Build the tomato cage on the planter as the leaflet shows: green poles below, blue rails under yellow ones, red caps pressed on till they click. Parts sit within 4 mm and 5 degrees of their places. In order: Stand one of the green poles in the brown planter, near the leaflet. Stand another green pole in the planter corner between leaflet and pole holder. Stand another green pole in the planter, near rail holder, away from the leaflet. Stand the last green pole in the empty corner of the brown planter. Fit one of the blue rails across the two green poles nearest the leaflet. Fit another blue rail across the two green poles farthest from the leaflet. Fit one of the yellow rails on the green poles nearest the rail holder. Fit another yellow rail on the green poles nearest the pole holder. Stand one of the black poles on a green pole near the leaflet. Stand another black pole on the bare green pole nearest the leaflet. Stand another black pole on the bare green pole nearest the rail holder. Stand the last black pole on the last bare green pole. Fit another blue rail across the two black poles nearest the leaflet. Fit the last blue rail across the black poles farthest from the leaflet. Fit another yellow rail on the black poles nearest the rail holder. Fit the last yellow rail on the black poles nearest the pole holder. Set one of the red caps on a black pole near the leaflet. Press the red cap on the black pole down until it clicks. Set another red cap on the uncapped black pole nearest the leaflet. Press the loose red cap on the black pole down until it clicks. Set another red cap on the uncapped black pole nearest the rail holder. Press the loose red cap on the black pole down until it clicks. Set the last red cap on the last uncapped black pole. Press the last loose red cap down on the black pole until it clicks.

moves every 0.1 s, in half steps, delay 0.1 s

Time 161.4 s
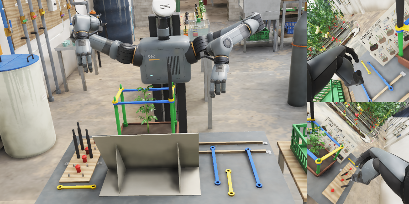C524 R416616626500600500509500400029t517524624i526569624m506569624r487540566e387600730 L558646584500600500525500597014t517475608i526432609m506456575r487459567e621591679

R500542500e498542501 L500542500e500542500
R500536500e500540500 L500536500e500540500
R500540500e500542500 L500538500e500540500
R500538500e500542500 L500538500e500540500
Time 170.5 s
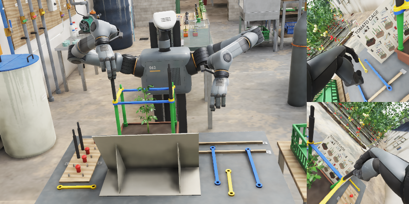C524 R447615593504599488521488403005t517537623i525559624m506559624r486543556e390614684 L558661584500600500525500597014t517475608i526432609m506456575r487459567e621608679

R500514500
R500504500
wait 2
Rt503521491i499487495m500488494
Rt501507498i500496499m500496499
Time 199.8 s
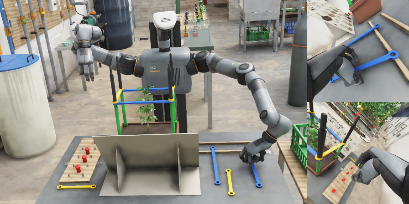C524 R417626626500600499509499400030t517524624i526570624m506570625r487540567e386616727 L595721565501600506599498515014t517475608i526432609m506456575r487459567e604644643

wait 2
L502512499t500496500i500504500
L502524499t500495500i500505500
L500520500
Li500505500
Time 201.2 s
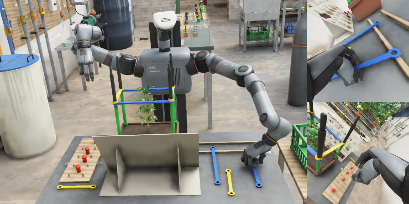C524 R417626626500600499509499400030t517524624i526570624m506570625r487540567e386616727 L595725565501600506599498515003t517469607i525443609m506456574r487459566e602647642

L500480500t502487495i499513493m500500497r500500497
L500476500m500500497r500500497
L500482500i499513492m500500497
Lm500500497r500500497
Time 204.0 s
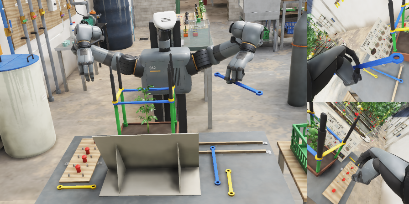C524 R417626626500600500509500400030t517524624i526570624m506570625r487540567e386616727 L572626574494600501562503578001t516466607i525444609m506455563r486457556e617608672

L411446524498476501500
L407448522498476501500
L404450519498478501500e466462484
L403454518498478501500e459458482
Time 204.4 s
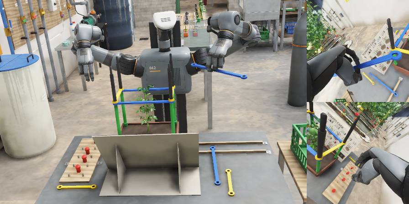C524 R417626626500600500509500400030t517524624i526570624m506570625r487540567e386616727 L553614579493600498547505588001t517467607i525444609m506455563r486457556e614603671

L402456516498476501500e453460477
L402458513498476501500e443460475
L402458510498476501500e436458475
L400460510498476501500e428456476
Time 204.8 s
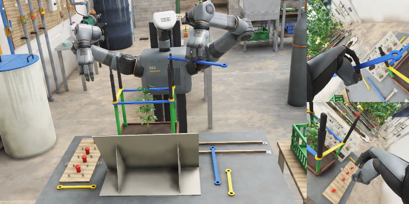C524 R417626626500600500509500400030t517524624i526570624m506570625r487540567e386616727 L532604583493600496531506595001t517467607i525444609m506455563r486457556e603594666

L398462511498478501500e421458480
L398464511497478500500e411462483
L398464509497476500500e403464486
L397468510498476501500e396468490
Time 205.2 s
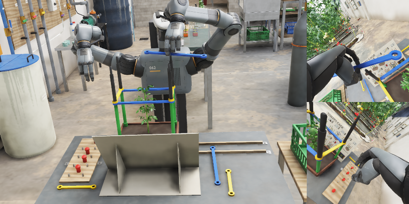C524 R417626626500600500509500400030t517524624i526570624m506570625r487540567e386616727 L509596585494600494514507599001t517467607i525444609m506455563r486457556e585585662

L395476511498478501500e391476494
L395490508497478500500e388486496
L400504507497478500500e391496499
L424530508497480500500
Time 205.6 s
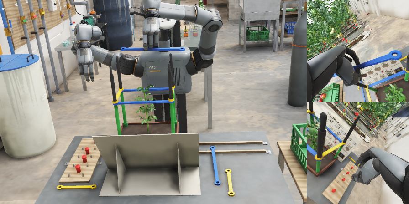C524 R417626626500600499509499400030t517524624i526570624m506570625r487540567e386616727 L487591588495600492497508600001t517467607i525444609m506455563r486457556e562579660

L453552505497484500500
L483554501498490501500
L499546498
L503524500
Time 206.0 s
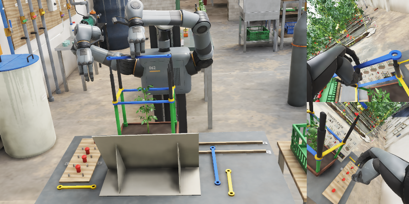C524 R416626626500600499509499400030t517524624i526570624m506570625r487540567e386616727 L474600589496599490484509598001t517467607i525444609m506455563r486457556e551581659

L501508502
hold
hold
hold
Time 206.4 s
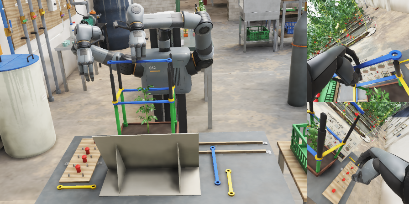C524 R416626626500600499509499400030t517524624i526570624m506570625r487540567e386616727 L475603589496599490484509598001t517467607i525444609m506455563r486457556e553581659

L500504500496496498500
L498506501493492498500
L500504503494494499500
hold
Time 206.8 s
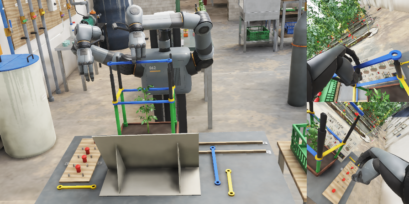C524 R416626626500600499509499400030t517524624i526570624m506570625r487540567e386616727 L475604589497599487481512597001t517467607i525444609m506455563r486457556e552581659

L502500499t503489496i499515489
hold
hold
hold
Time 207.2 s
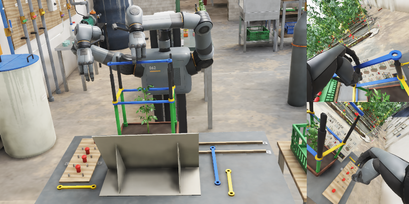C524 R417626626500600499509499400030t517524624i526570624m506570625r487540567e386616727 L475604589497599486480513597001t517467607i525444609m506455563r486457556e552581659

hold
hold
L501502502499498498500
L500506503
L500510503
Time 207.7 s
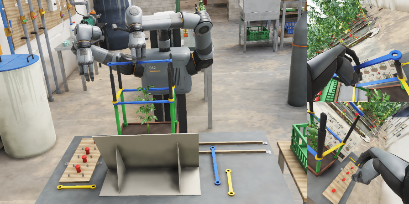C524 R417626626500600499509499400030t517524624i526570624m506570625r487540567e386616727 L475604589498599486480513597001t517467607i525444609m506455563r486457556e552581659

L500512500
L500512500e500496503
L500510500
L501506502
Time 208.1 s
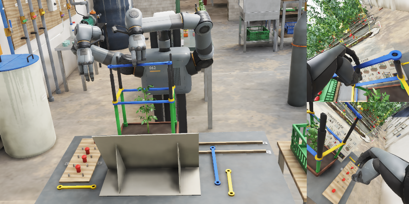C524 R417626626500600499509499400030t517524624i526570624m506570625r487540567e386616727 L475607589498599486480513597001t517467607i525444609m506455563r486457556e553580659

L503506500
hold
hold
hold
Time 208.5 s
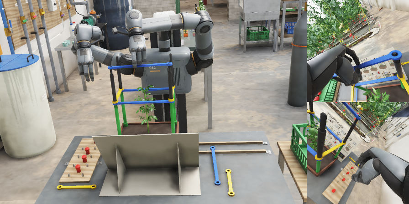C524 R417626626500600499509499400030t517524624i526570624m506570625r487540567e386616728 L475608589498599486480513597001t517467607i525444609m506455563r486457556e553580659

L498508501
L500518500
L500522500
L500520500
L500520500
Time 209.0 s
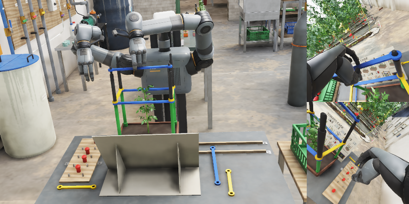C524 R416626626500600499509499400030t517524624i526570624m506570625r487540567e386616728 L475611589498599486480514597001t517467607i525444609m506455563r486457556e554581659

L501520502
L501512502
hold
L500500500
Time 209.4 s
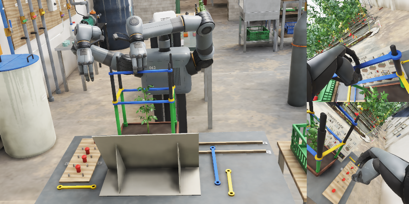C524 R416626626500600499509499400030t517524624i526570624m506570625r487540567e386616728 L475615589498599486480514597001t517467607i525444609m506455563r486457556e555581658

hold
Lt503492498i499512492
Lt501497499i500504497
Lt500501500i500499500
L500500500
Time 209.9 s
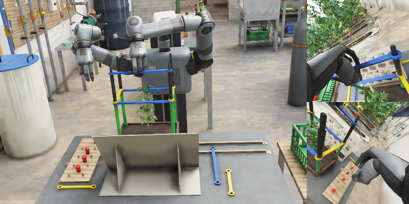C524 R417626626500600499509499400030t517524624i526570624m506570625r487540567e386616728 L475615589498599486480513597002t517468607i525444609m506455563r486457556e555581658

Lt500502500i500498500
Lt500502500i500498500
Lt500506501i501493500m500500502r500501502
Lt500508501i501490500m500501506r500501505
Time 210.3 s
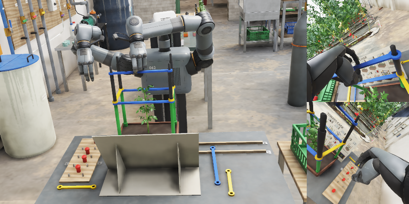C524 R416626626500600499509499400030t517524624i526570624m506570625r487540567e386616728 L475615589498599486480513597005t517470607i525441609m506455563r486457556e555581658

Lt501505500i501493500m500502507r500502506
Lt500501500m500501507r500502506
Lm500500506r500501505
Lt500499500r500500504
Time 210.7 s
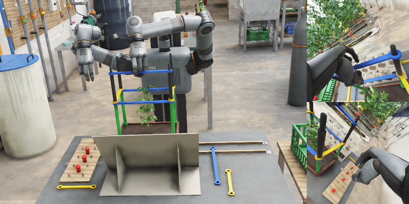C524 R417626626500600499509499400030t517524624i526570624m506570625r487540567e386616728 L475615589498599486480513597015t517476608i526433609m506457571r487460563e555581658

hold
L500498500
L500494500
L503476500500502500500
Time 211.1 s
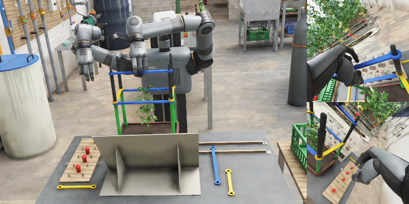C524 R417626626500600499509499400030t517524624i526570624m506570625r487540567e386616728 L475615589498599486480513597014t517475608i526433609m506457574r487460566e555581658

L509456498500504500500
L535444492502512499500e529492510
L564444483503522500500e559494509
L586454478501526502500
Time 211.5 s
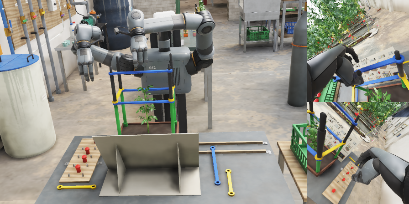C524 R416626626500600499509499400030t517524624i526570624m506570625r487540567e386616728 L478607588498599486484513598014t517475608i526433609m506456574r487460566e557580659

L599464475501526502500
L602474473503526500500
L602482473504528499500e583520507
L602494473504528499500e579524510
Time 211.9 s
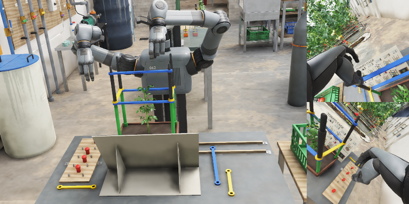C524 R417626626500600499509499400030t517524624i526570624m506570625r487540567e386616727 L498598583494599489504512599014t517475608i526433609m506456574r487460566e576583659

L603504474503526500500e576532507
L602518473503526500500e572538508
L599530473503528500500e564538509
L593542475504528499500e559538509
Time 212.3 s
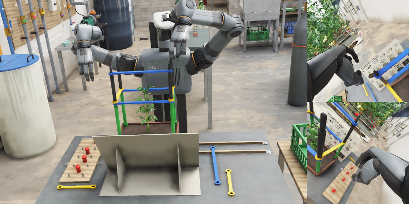C524 R417626626500600499509499400030t517524624i526570624m506570625r487540567e386616728 L520599577492599492524510597014t517475608i526433609m506456574r487460566e593589661

L589550476503526497500e553540508
L582562479502526499500e547540510
L571574483502528499500e542540510
L560584484503528497500e535538505
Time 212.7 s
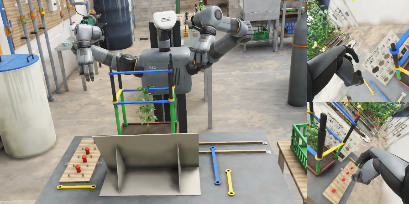C524 R417626626500600499509499400030t517524624i526570624m506570625r487540567e386616727 L540610572492600496543508590014t517475608i526433609m506456574r487460566e605598663

L548592486504526499500e530536501
L535598489504526499500e524534501
L525602492502528499500e519532498
L519604495502528499500e515534493
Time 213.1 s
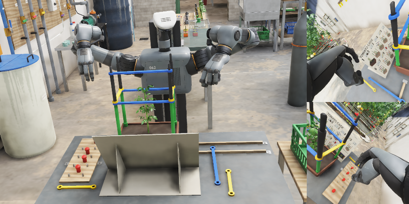C524 R417626626500600499509499400030t517524624i526570624m506570625r487540567e386616728 L551630569492600500561505579014t517475608i526433609m506456574r487460566e611606664

L513604494502526499500e510530490
L507606496503526497500e503528485
L502608499503528497500e500528482
L500606500502528499500e499532477
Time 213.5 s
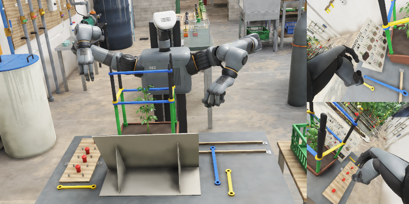C524 R417626626500600499509499400030t517524624i526570624m506570625r487540567e386616727 L554654568494600502576503565014t517475608i526433609m506456574r487460566e613613661

L500604500502526499500e495532475
L500606500502526499500e491536471
L499606498502528499500e489542468
L499606498500528497500e486542467
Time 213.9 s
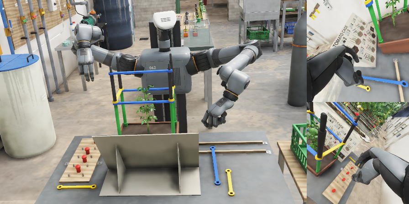C524 R417626626500600499509499400030t517524624i526570624m506570625r487540567e386616728 L554677568496600505588501548014t517475608i526433609m506456574r487460566e612620656

L500606500500526497500e483544467
L500604500500526497500e480548467
L500602500500526497500e476550465
L499592498502524499500e473550468
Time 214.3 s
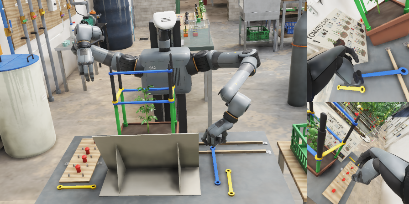C524 R417626626500600499509499400030t517524624i526570624m506570625r487540567e386616728 L554700568499600506596499529014t517475608i526433609m506456574r487460566e609630649

L499578498502520499500e474542475
L500562500499512498500
L500546500
L500524500
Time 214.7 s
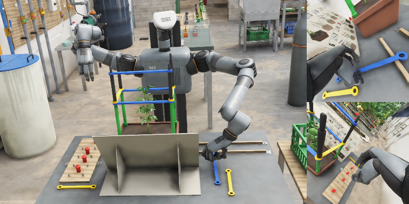C524 R417626626500600499509499400030t517524624i526570624m506570625r487540567e386616728 L554718568501600507599498515014t517475608i526433609m506456574r487460566e604639643

L500508500500500500500
hold
hold
hold
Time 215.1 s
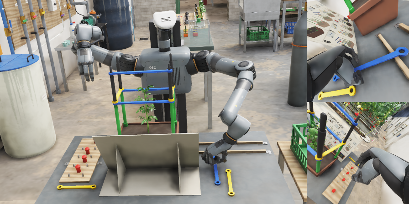C524 R417626626500600499509499400030t517524624i526570624m506570625r487540567e386616728 L554722568501600507599498514014t517475608i526433609m506456574r487460566e603641643

L500512500t500495500i499505500
L500524500
L500520500i499505500
L500508500t500498500i499506500
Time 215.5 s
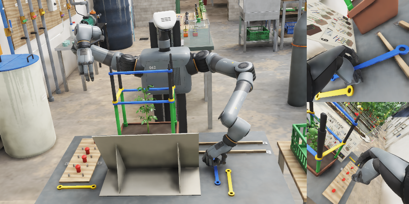C524 R417626626500600499509499400030t517524624i526570624m506570625r487540567e386616728 L554725568501600507599498514008t517471608i525437609m506456574r487460566e603643642

Li499506500
Lt500498500i499506500
Lt500497500i499506500
Lt500499499i500503498
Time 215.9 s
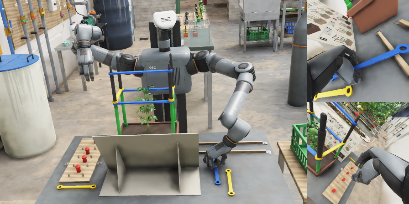C524 R417626626500600499509499400030t517524624i526570624m506570625r487540567e386616728 L554725568501600507599498514004t517470608i525443610m506456574r487460566e602643642

Lt501494496i499507495m500500498r500500498
L500498500t502489494i499510492m500500497r500500497
L500492500t502487494i499511493m500500497
L500486500t503486495i499513493m500500497r500500497
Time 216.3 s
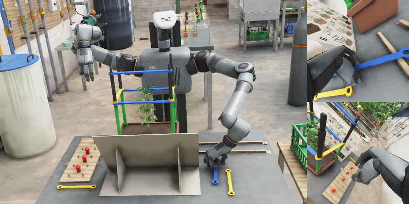C524 R417626626500600499509499400030t517524624i526570624m506570625r487540567e386616728 L554725568501600507599498514001t517468606i525445608m506456572r487459564e602643642

L500480500t503487495m500500497r500500497
L500478500m500500497
L500484500m500500497r500500497
hold
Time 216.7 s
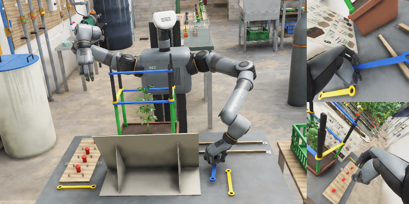C524 R417626626500600499509499400030t517524624i526570624m506570625r487540567e386616728 L554721568501600507599498514000t515468607i525445609m506456569r487459561e603641643

Lm500500497r500499497
hold
L500496500
L501480502500496500500m500499498r500499498
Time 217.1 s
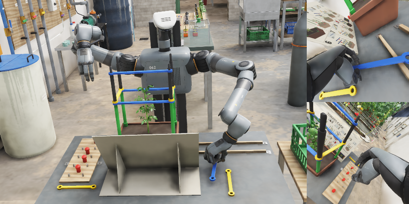C524 R417626626500600499509499400030t517524624i526570624m506570625r487540567e386616728 L554721568501600507599498514000t515468607i525445609m506456565r487459558e603641643

L501462502499492498500e510470510
L500440500499486498500e514460514
L498422501500482500500e519454523
L498408501500478500500e521450529
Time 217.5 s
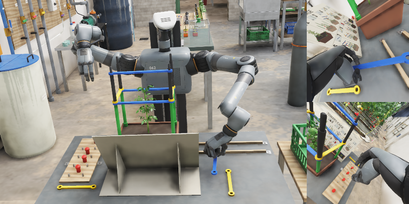C524 R416626626500600500509500400030t517524624i526570624m506570625r487540567e386616727 L554711568501600506597497522001t515468607i525445609m506455564r486458556e606636645

L501400502500474500500e520446530
L501396502500474500500
L500394500500474500500
L498396501500474500500
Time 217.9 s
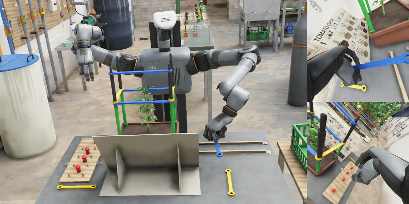C524 R417626626500600499509499400030t517524624i526570624m506570625r487540567e386616727 L554689568500600506592498540001t515468607i525445609m506455564r486458556e610625651

L495394504500474500500
L494396508500474500500e504458527
L489396509499472498500e502456527
L483398514500474497500e499462524
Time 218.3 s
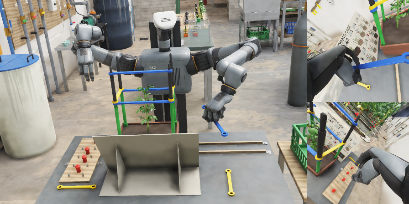C524 R417626626500600500509500400030t517524624i526570624m506570625r487540567e386616727 L553666569499600505582498558001t515468607i525445609m506455564r486458556e612616658

L478400518502474499500t505487495i499513492r500499500
L472402523500474500500
L468404527500474500500
L461406532499474498500
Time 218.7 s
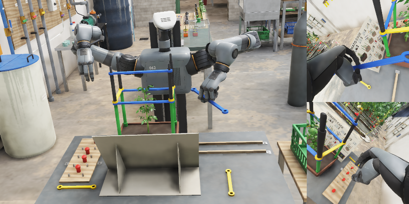C524 R417626626500600500509500400030t517524624i526570624m506570625r487540567e386616727 L548644573498600505569497573001t516468607i525445609m506455564r486457556e612609662

L457412536499474498500e485464513
L451416541500474500500e482460512
L445422543500472500500
L442428545500474500500
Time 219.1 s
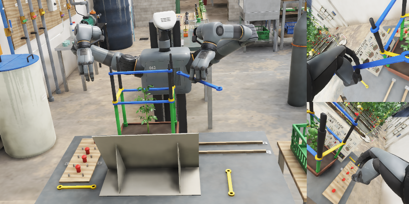C524 R417626626500600499509499400030t517524624i526570624m506570625r487540567e386616727 L538625581498600504553498585001t516468607i525445609m506455564r486457556e609601665

L440430550500474500500
L437434552500474497500
L434438552500474497500
L431442554500474500500e451454507
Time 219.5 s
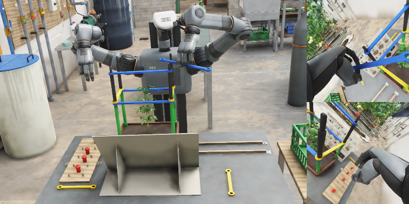C524 R417626626500600500509500400030t517524624i526570624m506570625r487540567e386616728 L524610592498600504535497594001t516468607i525445609m506455564r486457556e603594666

L428448557500472500500e446452510
L429454558500472500500e442456509
L425460559500474500500e437458508
L422470562500474500500e434458511
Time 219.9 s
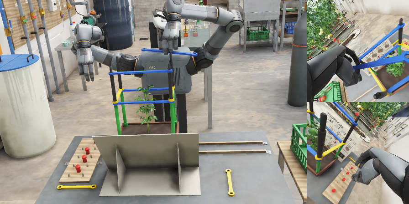C524 R417626626500600500509500400030t517524624i526570624m506570625r487540567e386616727 L509599605497600503515497599001t516468607i525445609m506455564r486457556e591584667

L420476563500474497500e428460513
L420484563502474499500e425466515
L423492561500476500500e427472519
L438510551500478500500
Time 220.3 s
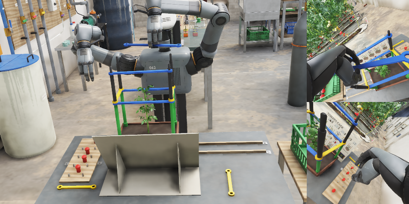C524 R416626626500600500509500400030t517524624i526570624m506570625r487540567e386616727 L491594619498600503495497600001t516468607i525445609m506455564r486457556e576575670

L455528537500482500500
L478540518
L495540504500498500500
L502524499
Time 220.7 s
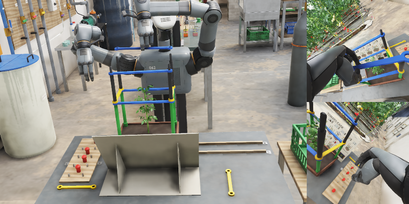C524 R416626626500600499509499400030t517524624i526570624m506570625r487540567e386616727 L483600625498600502485497599001t516468607i525445609m506455564r486457556e567572673

Lt506487494i499513491
hold
hold
hold
